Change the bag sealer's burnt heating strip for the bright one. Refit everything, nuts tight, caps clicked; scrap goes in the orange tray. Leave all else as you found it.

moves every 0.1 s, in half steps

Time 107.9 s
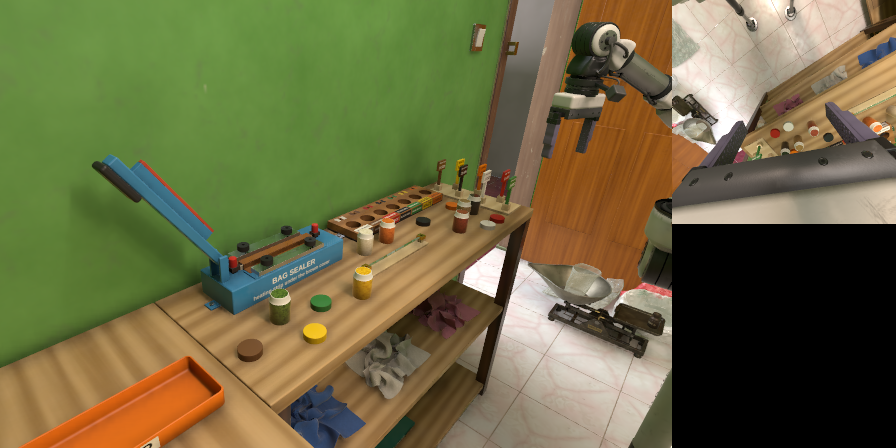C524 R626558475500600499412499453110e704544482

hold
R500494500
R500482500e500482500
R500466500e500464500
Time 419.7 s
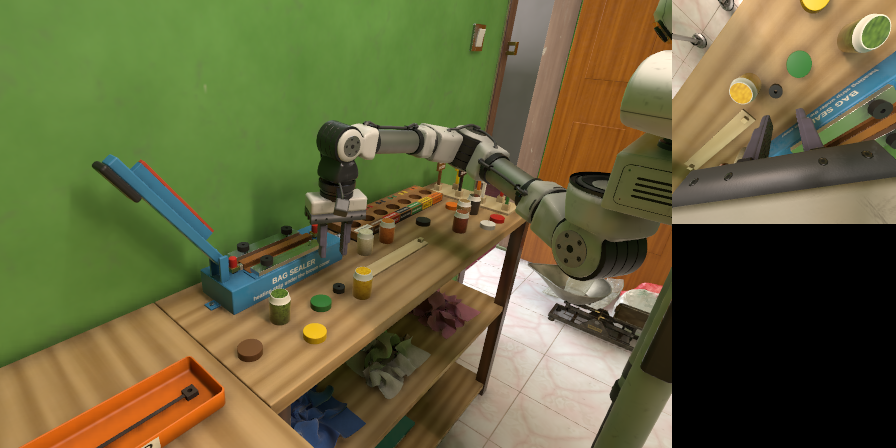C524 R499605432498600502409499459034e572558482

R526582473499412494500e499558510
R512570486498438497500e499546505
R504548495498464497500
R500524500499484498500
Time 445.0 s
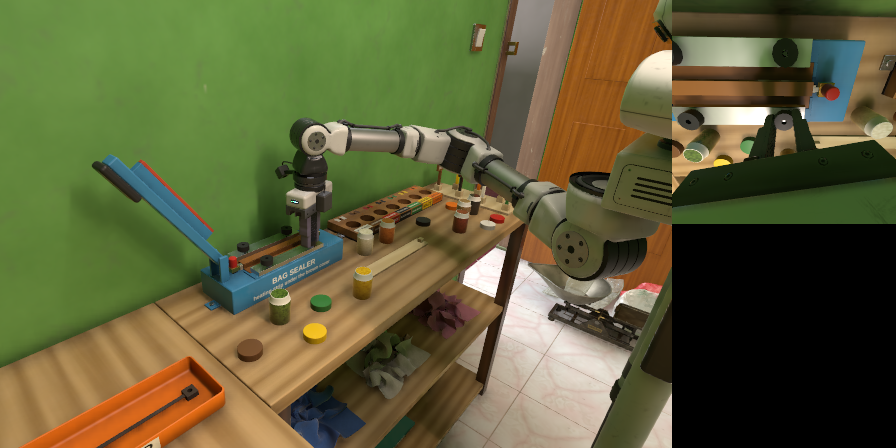C524 R485606449501600500557500582023e568560480

R499500498501614502500
R499500498502614503500e506482499
R499500498502614503500e508478498
R499500498500614504500
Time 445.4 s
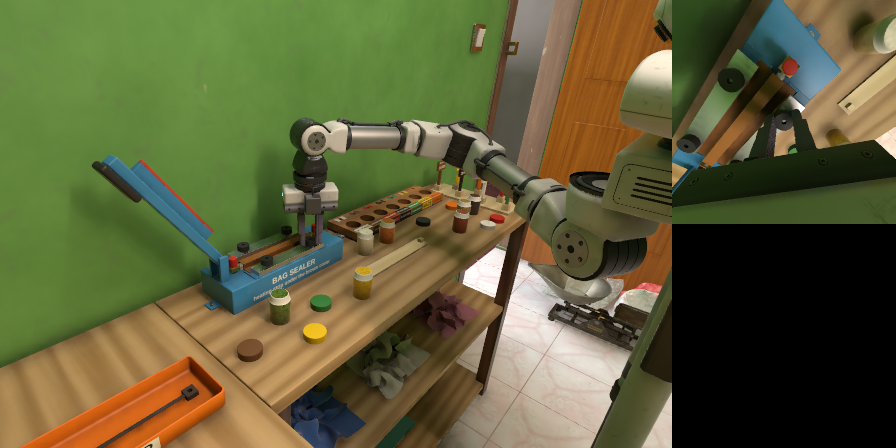C524 R485606449501600500600499510023e569555480

R499500498500614504500
R499500498502614503500
R499500498502616503500e505480497
R499500498502616503500
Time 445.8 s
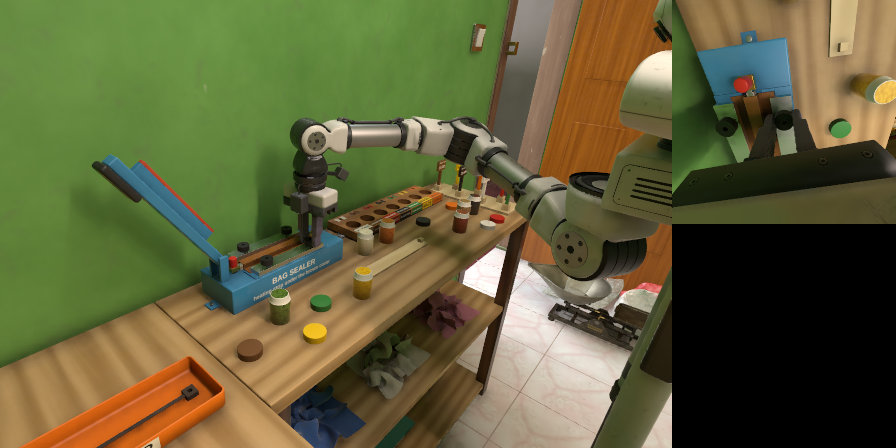C524 R485606449501600499572499431023e570553479

R497500499502614503500e507476496
R498500501502614503500
R498500501502614503500e505472492
R498500501502614503500e504482495
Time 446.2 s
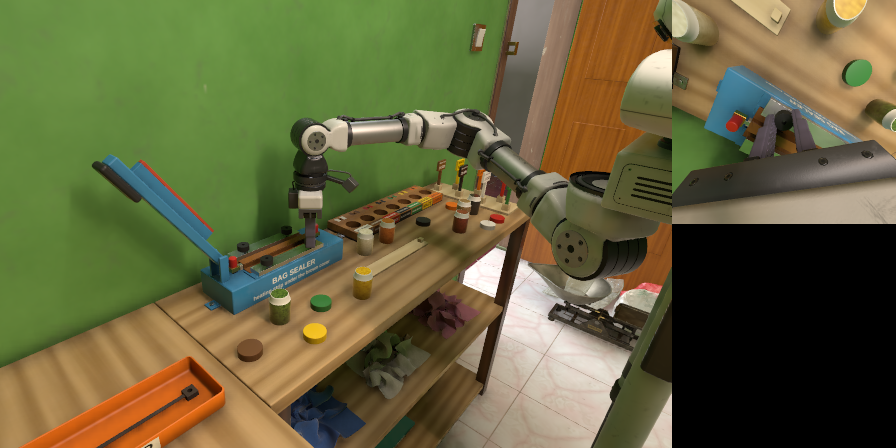C524 R485606449500600499494499400023e570548478

R498500501504614502500e502498499
R498498501504614502500e499508503
R498498501504616502500
R498500501504616502500e499496498
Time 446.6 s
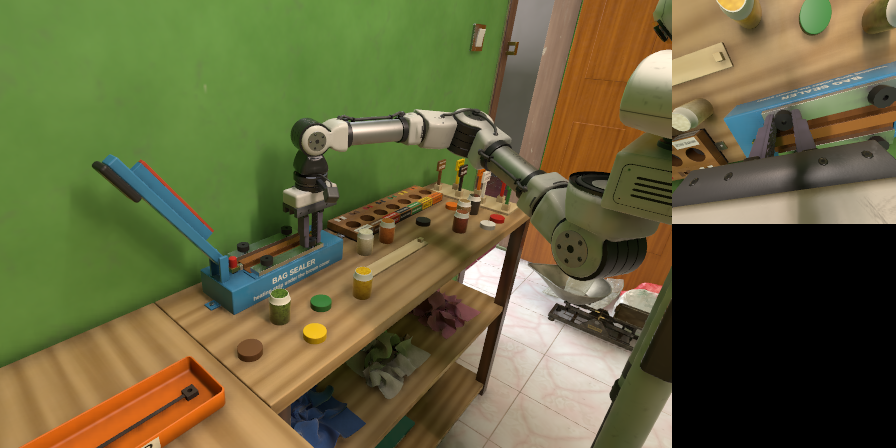C524 R485606449500600499421500439023e570548478

R498500501504618502500e499498498
R498500501502616503500
R500500500501598502500
R500500500501576502500
